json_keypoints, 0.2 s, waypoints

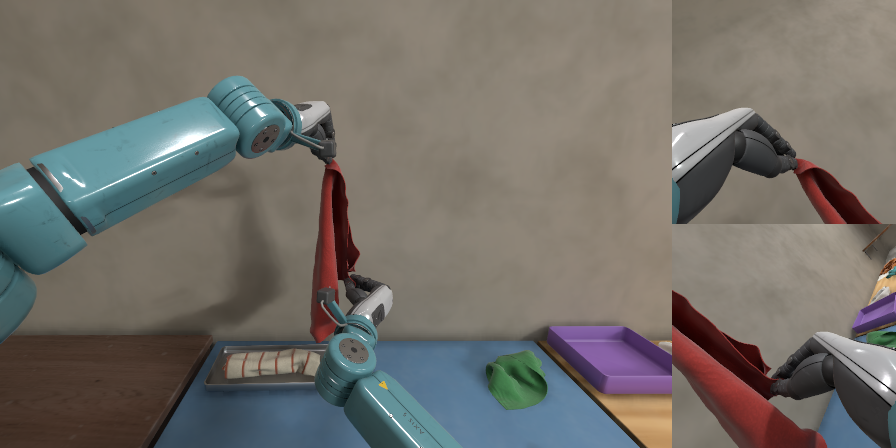R 773 -34 1058, 93 37 0, 37 -92 8, 0, tips 15 39 126, 21 50 125, 4 49 125. L 771 15 1305, 72 -26 -64, -60 22 -77, 0, tips 15 -39 125, 20 -52 126, 4 -47 125. Base. Head 0 14. Camera 199 0 1323, 97 0 -25, 0 -100 0
{"right": {"points": [662.1, -78.7, 1058.2, 769.8, -24.7, 1057.0, 777.2, -43.2, 1058.7], "thumb": [14.5, 38.5, 125.7], "index": [21.3, 49.6, 125.4], "middle": [4.0, 49.1, 125.1]}, "left": {"points": [684.9, 46.2, 1382.4, 765.4, 17.1, 1297.7, 777.5, 12.8, 1313.1], "thumb": [15.4, -39.4, 124.8], "index": [20.5, -52.4, 126.2], "middle": [4.0, -47.2, 125.2]}, "base": [0.0, 0.0, 0.000], "head": [0.001, 0.251]}

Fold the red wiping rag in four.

{"right": {"thumb": [16.6, 60.5, 117.9], "index": [19.4, 37.3, 120.6], "middle": [4.1, 44.4, 122.7]}, "left": {"points": [684.8, 46.1, 1382.6, 765.3, 17.0, 1298.0, 777.4, 12.7, 1313.3], "thumb": [17.0, -56.6, 118.4], "index": [19.7, -39.9, 121.4], "middle": [4.5, -42.7, 122.9]}, "base": [0.1, -0.1, 0.000]}
